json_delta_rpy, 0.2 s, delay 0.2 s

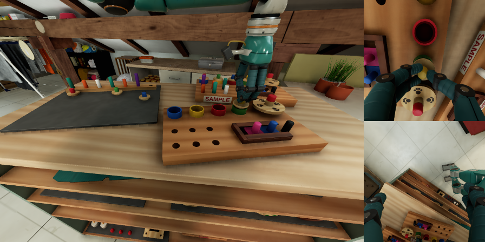R 360 -294 335, 0 1 -100, -98 21 0, 126, tips 0 -75 146, 12 74 147, -12 74 147. L 534 183 85, 5 0 -100, 62 79 3, 6, tips 0 12 146, 12 -11 147, -12 -12 147. Base. Head 46 36. Camera 169 63 239, 56 58 -59, 72 -70 0

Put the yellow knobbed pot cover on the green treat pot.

{"left": {"position": {"x": -0.1, "y": 0.2, "z": -2.9}, "grip": 0.00}}
